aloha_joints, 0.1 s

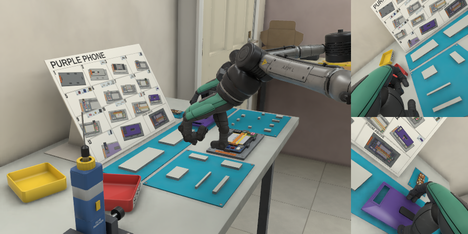R joints 89 27 -92 60 62 -52 43, 708 -154 879, 0 0 -100, 100 1 0, 58, tips 15 11 125, 23 83 125, 6 86 125, -10 40 60, -21 40 55. L joints 98 78 -92 119 61 -65 53, 507 301 960, 0 0 -100, -100 -9 0, 17, tips 17 -24 107, 17 -69 108, 7 -43 74, -10 -41 66, -21 -39 60. Torso joints 243. Base. Camera 216 945 1263, 46 -83 -31, -87 -49 1
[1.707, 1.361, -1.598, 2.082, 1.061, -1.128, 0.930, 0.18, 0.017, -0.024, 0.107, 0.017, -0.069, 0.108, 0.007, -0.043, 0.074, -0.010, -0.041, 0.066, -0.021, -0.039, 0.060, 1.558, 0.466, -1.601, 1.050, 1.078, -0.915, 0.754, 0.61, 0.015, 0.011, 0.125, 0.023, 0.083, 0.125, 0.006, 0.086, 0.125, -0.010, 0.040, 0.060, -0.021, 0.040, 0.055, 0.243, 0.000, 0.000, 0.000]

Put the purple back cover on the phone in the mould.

[1.707, 1.360, -1.598, 2.080, 1.061, -1.128, 0.929, 0.18, 0.017, -0.024, 0.107, 0.017, -0.069, 0.108, 0.007, -0.043, 0.074, -0.010, -0.041, 0.065, -0.021, -0.039, 0.059, 1.558, 0.462, -1.599, 1.042, 1.084, -0.915, 0.747, 0.45, 0.017, 0.032, 0.121, 0.023, 0.076, 0.125, 0.006, 0.074, 0.123, -0.010, 0.041, 0.058, -0.021, 0.040, 0.053, 0.243, 0.000, 0.000, 0.000]
